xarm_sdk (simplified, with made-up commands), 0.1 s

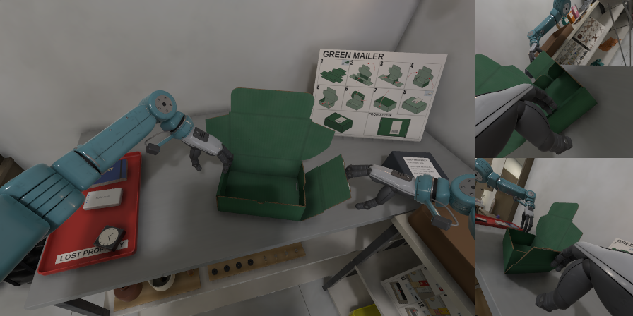R 460 -301 907, 8 52 -85, 74 54 40, 59, tips 15 10 125, 21 84 125, 4 84 125. L 543 75 914, 2 -4 -100, 7 100 -4, 59, tips 15 -9 125, 21 -84 125, 4 -83 125. Base. Head 0 48. Camera 128 0 1411, 67 0 -74, 0 -100 0
right.set_servo_cartesian([459.6, -300.8, 907.4, 154.9, -20.3, 135.2])
right.set_gripper_position(523)
right.move_thumb(15.3, 9.9, 124.6)
right.move_index(21.0, 83.7, 125.4)
right.move_middle(4.2, 84.0, 125.3)
left.set_servo_cartesian([542.7, 74.8, 913.6, -177.8, 1.1, 175.9])
left.set_gripper_position(525)
left.move_thumb(15.3, -9.5, 124.6)
left.move_index(21.2, -84.0, 125.2)
left.move_middle(4.1, -83.4, 125.3)
base.move(0.0, 0.0, 0.0)
head.move(0.1, 47.9)

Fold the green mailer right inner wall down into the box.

right.set_servo_cartesian([470.2, -280.6, 915.1, 152.0, -16.3, 144.0])
right.move_thumb(15.5, 9.9, 124.6)
right.move_index(21.0, 83.6, 125.4)
right.move_middle(3.9, 84.6, 125.3)
left.set_servo_cartesian([541.5, 76.7, 900.7, -179.7, 0.2, 176.0])
left.set_gripper_position(563)
left.move_index(21.2, -83.7, 125.3)
left.move_middle(3.1, -92.8, 128.3)
